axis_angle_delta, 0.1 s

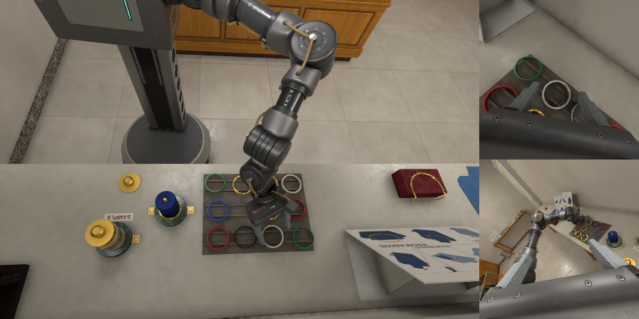R 329 64 515, 22 88 -42, 83 -39 -39, 110. L 646 533 58, 53 35 -78, 55 -84 0, 77. Base. Camera 790 377 765, -45 6 -89, -5 99 9

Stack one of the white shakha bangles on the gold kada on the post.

right position: 0.0 0.0 0.0
left position: 0.1 0.1 -0.5
base: 0.0 0.0 0.0
